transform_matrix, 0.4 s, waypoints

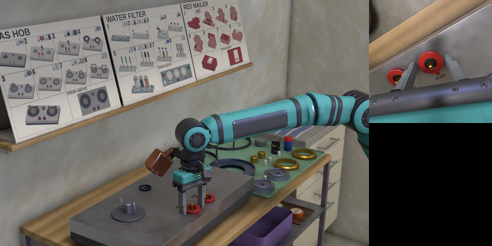R 645 660 95, 0 0 -100, 32 95 0, 60. Camera -75 1906 831, 49 -81 -31, -86 -51 0
matrix: -0.946 0.323 0.003 0.645 0.323 0.946 -0.001 0.660 -0.003 0.000 -1.000 0.095; gripper: 0.060

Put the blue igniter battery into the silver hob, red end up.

matrix: -0.946 0.324 0.003 0.645 0.324 0.946 0.001 0.647 -0.003 0.002 -1.000 0.126
